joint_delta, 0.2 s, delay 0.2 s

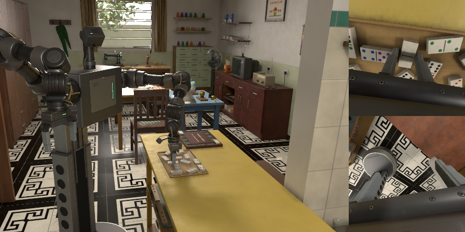R joints -2 129 -1 115 -69 33 121, 353 -541 344, 0 0 -100, 0 -100 0, 110. L joints 93 14 -124 101 -57 -3 -153, 482 134 24, 0 0 -100, -54 84 0, 34. Torso joints 801. Base. Camera 1114 -1291 734, -39 88 -28, 91 41 2

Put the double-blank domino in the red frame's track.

L501501500501499501500466 B500500500
